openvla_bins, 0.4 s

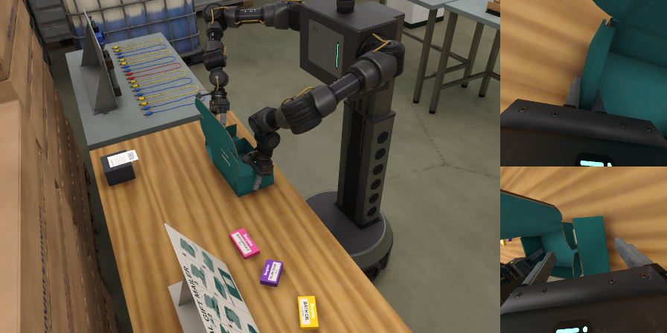R -135 -161 1831, -3 100 8, -39 -9 92, 110. L 17 72 1668, -22 85 47, -48 -51 71, 14. Base. Camera 1117, -7 -78 -62

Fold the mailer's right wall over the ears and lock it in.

132 138 133 127 131 129 255 128 128 128 128 128 128 26 128 128 128
